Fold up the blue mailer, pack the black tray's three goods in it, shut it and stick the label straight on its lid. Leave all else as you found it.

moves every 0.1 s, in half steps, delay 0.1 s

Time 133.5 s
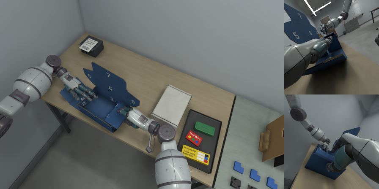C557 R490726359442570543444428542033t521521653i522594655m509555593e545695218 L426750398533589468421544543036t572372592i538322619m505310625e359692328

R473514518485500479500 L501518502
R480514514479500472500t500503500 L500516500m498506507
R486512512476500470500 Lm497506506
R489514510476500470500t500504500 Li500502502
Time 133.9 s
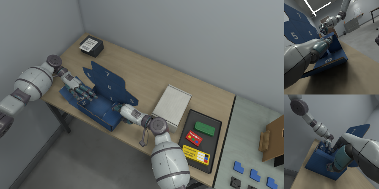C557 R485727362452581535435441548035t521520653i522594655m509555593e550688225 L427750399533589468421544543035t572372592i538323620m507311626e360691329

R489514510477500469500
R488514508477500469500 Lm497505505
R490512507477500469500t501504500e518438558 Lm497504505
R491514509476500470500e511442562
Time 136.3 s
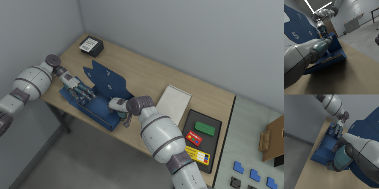C557 R483731364495600504420494560031t521524653i521596655m509555589e557663249 L425751400533589468421545542036t572372592i537321617m507311626e360690330

R510510497t501503499i501491499 Li503504505m496507507
R512510496 Li503503504m496505506
R511510495t501501500 Li504503503m496504505
R512510494
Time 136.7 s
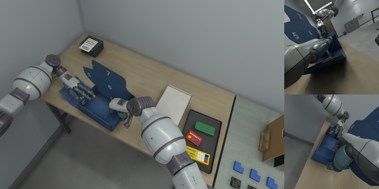C557 R483731363495600504420494560030t521526653i521598655m509555589e558663248 L424751400534589468421545542036t572372592i537320617m507312627e360690330

Rt500502500i501490499 Li504504504m495505506
R512510496 Li503505505
Rm500500499 Li503505505
hold
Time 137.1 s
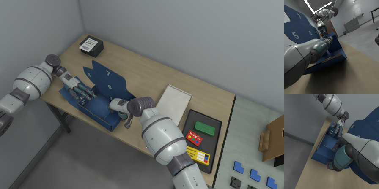C557 R484731363495600504420494560030t522528653i521600654m509555589e558663247 L424751400534589468421545542035t572372592i537323619m507309625e360690330

Li504504504m495507508
Li504504504
R510512497 Li504503503
R510516497 Lm495508509
R510522497
R510526497 Li504502503
R510532497
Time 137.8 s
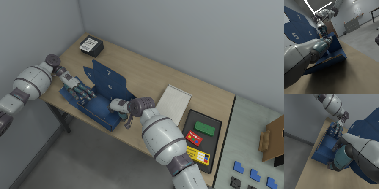C557 R484732363495600504420493560029t522528653i521601654m509555588e558663247 L424750400534589469421545543034t572372592i537324621m506310625e360690330

R510536497
R510540497 Li504503503
R510544497 L502520499500502509500i504503503
R512548496i501489500
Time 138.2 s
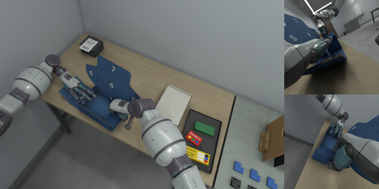C557 R484733363493600506421491560029t522528653i521599654m509555588e557664246 L425750400534589468421545542035t572372592i537323620m506310626e360690330

R512550496 L500520500i504502502
R512550496 Lm497507507
R510548497
Lm498507507
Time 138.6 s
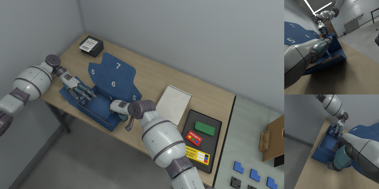C557 R484734363492599507421490560028t522528653i521598653m509555588e557666246 L425750400534589468421545542035t572372592i537323620m505311626e360690330

R511546495 Li504502503
hold
Li504503504
hold
Li504505505m498505506
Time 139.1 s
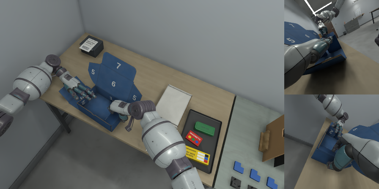C557 R483734363492599507421489560028t522528653i521598653m509555588e557666245 L424750400533589468421545542035t572372592i538322618m506311627e360690330

Li504505506
R512540496 Lm498505505
R510532497 Li504504505m498505505
R508524498e499488512 Li504503503
R508516498 Lm498504505
R508510498 Lm498503504
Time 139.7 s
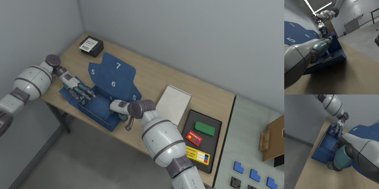C557 R483734363493600506421491560028t522528653i521598654m509555588e557665246 L424751400533589468421545542035t572372592i539321618m506312627e360690330

R508508498 Li502505505m498504505
R508504498 Li502506506m497505506
R508500498 Lm497505506
R508500498
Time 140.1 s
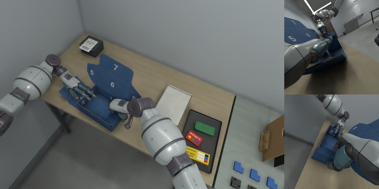C557 R483732363495600504420493560028t522528653i521599654m509555588e558664247 L424750400533589468422545543035t572372592i539324620m507310626e360690330

Li502503504
Lm496505506
L500520496i501504504
Li501504504
Li501503503m496504505
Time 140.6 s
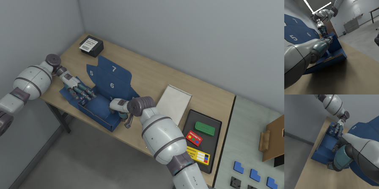C557 R484731363496600503420494560028t521528653i521596654m509555588e558663247 L425750400533589468422545543034t572372592i538324621m507310626e360690330

Li501503503m496505505
hold
Li501502503m495507507
Li502501502
R505514497 Li502502503m496504504
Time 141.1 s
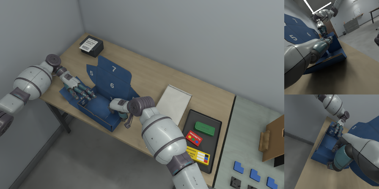C557 R484731363496600503420494560028t521528653i521596654m509555588e558663247 L425750400533589468422545543034t572372592i538323620m506312627e360690330

R505520497
R505524497
R507528496
R507530496
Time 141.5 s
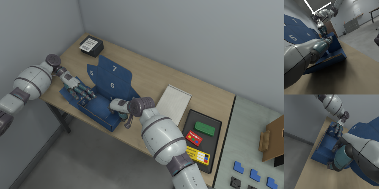C557 R484732363495600504421494560027t521528653i521596654m509555588e558663247 L425750400533589468422545543035t572372592i538322619m506312627e360690330

R507534496
R507536496
R507536496496500497500t500501500i501493500
R506522499t500503500i500495500
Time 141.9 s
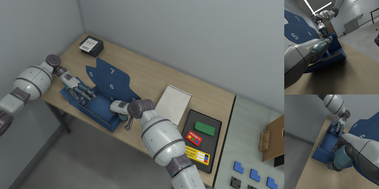C557 R484736363495600504420494560024t522528653i522590654m509555586e557665247 L425751400533589468422545543035t572372592i538322618m506311626e360690330

R506526499i500496500 Li502505505m498504505
R508528498t500504500i500496500
Rt500505500i500496500 Li502505505m498503504
R502504504500500500500t500506499i500495499 L502504504500500500500m498503504
